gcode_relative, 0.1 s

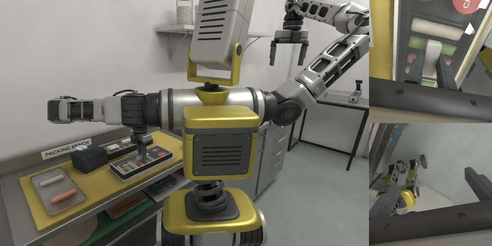R 301 -356 481, 0 0 -100, 0 -100 0, 110. L 321 261 61, 1 0 -100, -75 -66 0, 21. Base. Camera -533 111 537, 94 -6 -35, -6 -100 0

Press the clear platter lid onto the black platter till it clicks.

T2 G91 G1 X0.2 Y-0.2 Z-5.3 A0.0 B0.0 C0.0 S15.6
